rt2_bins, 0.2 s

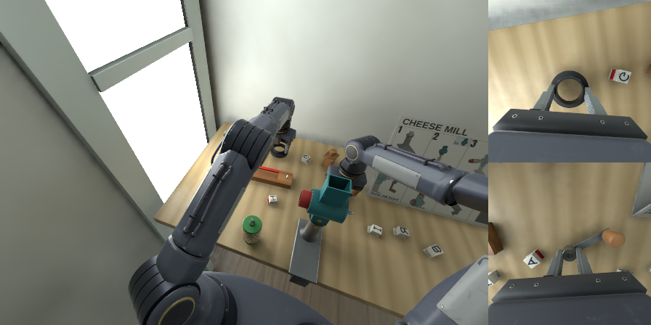R 528 -143 921, -1 0 -100, 7 -100 0, 25. L 691 99 931, 20 -5 -98, -25 -97 -1, 57. Base. Camera 50 27 1519, 63 23 -74, 35 -94 0

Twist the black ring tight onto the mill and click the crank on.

0 126 129 160 147 134 123 255 118 129 154 117 140 153 145 128 128 128
